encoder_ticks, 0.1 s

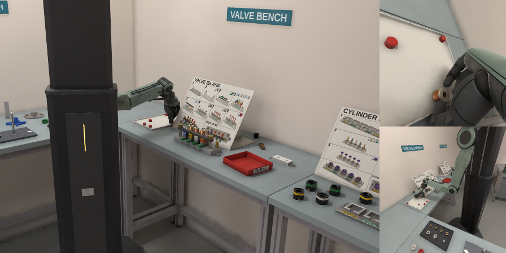R joints 62 8 94 19 -67 -50, 392 -449 16, -6 -20 -98, 95 -31 0, 18, tips 22 30 129, 23 82 130, 8 53 89, -13 49 80. Torso joints 697. Base. Camera -1638 -74 666, 93 -21 -31, -22 -98 3
2753,2135,3117,2262,1282,1483,18,22,30,129,23,82,130,8,53,89,-13,49,80,697,0,0,2048

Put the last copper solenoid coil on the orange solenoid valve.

2753,2135,3117,2262,1282,1483,15,22,33,129,23,79,130,8,53,89,-13,49,80,697,0,0,2048
